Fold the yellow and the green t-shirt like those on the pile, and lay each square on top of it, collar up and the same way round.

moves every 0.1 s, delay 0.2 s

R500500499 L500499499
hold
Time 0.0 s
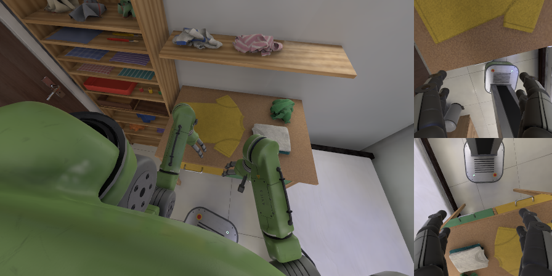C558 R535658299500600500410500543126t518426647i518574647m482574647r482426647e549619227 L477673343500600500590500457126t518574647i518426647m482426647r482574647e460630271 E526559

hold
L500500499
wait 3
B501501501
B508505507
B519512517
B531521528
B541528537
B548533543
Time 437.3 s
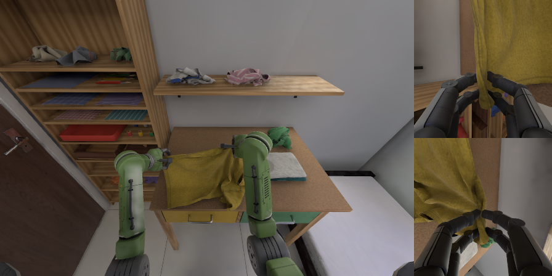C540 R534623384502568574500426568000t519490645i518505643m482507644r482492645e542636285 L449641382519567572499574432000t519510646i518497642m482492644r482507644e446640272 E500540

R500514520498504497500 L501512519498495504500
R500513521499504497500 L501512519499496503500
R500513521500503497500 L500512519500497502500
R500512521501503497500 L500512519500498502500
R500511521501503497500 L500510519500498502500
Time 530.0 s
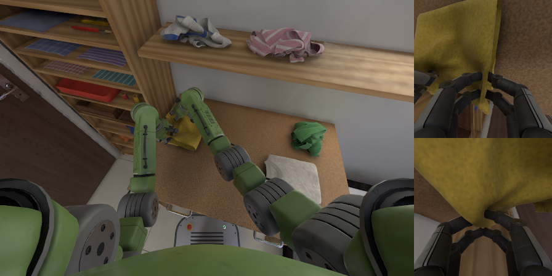C557 R457663396457582539433500426001t519491645i518508644m482505643r482495642e520619303 L449664361508596528474529408000t519509645i518493643m482491644r482507643e449627269 E500557

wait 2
R502494499504499500500 L502494499501501498500
R503488498507498500500 L503489499502501496500
R504485496509497499500 L503486498502501496500
R505485495509497499500 L504485497502502496500
R506485495508496499500 L505485497502502495500
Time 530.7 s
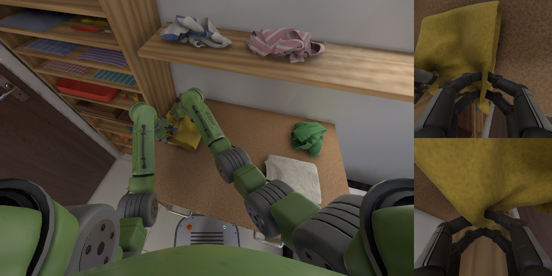C557 R458660395457579543434505425001t519491645i518508644m482505643r482495642e521621300 L449662360511595530474532409000t519509645i518493643m482491644r482507643e448627268 E500557

R506485496508496499500 L506486497502501495500
R507485496509497499500 L506486497502501496500
R507486495509497499500 L506486496502502496500i500528483
R507484494508497499500 L507485495503502495500m500530482
R508484494508497499500 L507485495503501495500
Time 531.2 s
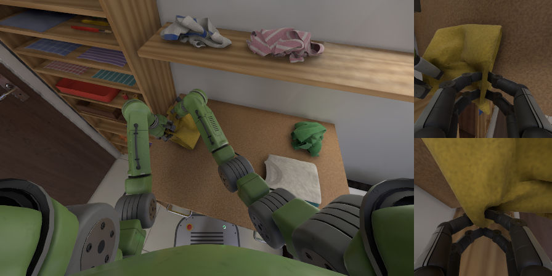C557 R461652394456572553439519423001t519491645i518508644m482505643r482495642e524626294 L452654359519592533475537411000t519509645i518493643m482491644r482507643e448625267 E500557

R508484494508496499500 L507485494502501495500
R508485494508496499500 L507484494502502495500
R509485494507496500500 L508484495502502496500
R510484494506496500500 L509485495502502496500
R510484493506496500500 L510485493502502496500
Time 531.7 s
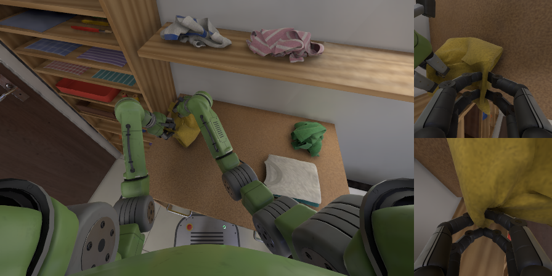C557 R465643391453565560445532423001t519490645i518508644m482505643r482495642e528630289 L456645357529588537476544414000t519509645i518493643m482491644r482507643e448623265 E500557

R511484492506496500500 L509484492502502496500
R512484490505496500500 L510483491503502495500
R512484490505496500500 L511484491503502495500
R512483489505496500500 L512484490502502496500
R513484489505496500500 L513483490502502496500
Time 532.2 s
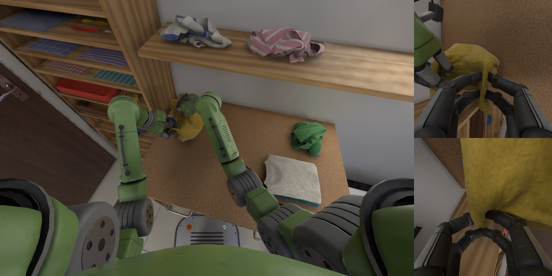C557 R470636387449559562450539422001t519491645i518508644m482505643r482495642e532632285 L461638354536584539477549416000t519509645i518493643m482491644r482507643e448621261 E500557

R515483489505495500500 L514484489502503495500r500472483e501499494
R515483488505495501500e505501497 L514484488503503495500e501503496
R515484487505496500500e509501491 L514483488503502496500e501504497
R514484488505496500500e508501492 L514484489502502496500e501501497
R510489492 L509489492e501499498
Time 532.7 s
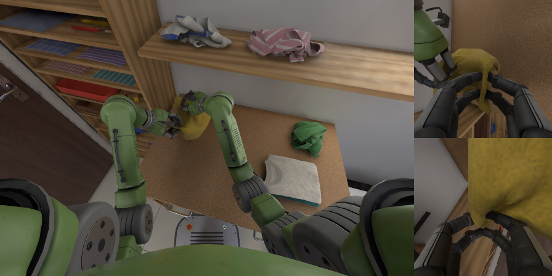C557 R477626382443553563456546423001t519491645i518508644m482505643r482495642e536634280 L467629349544579542477555420000t519509645i518493643m482491644r482507643e448621258 E500557

hold
hold
hold
hold
hold
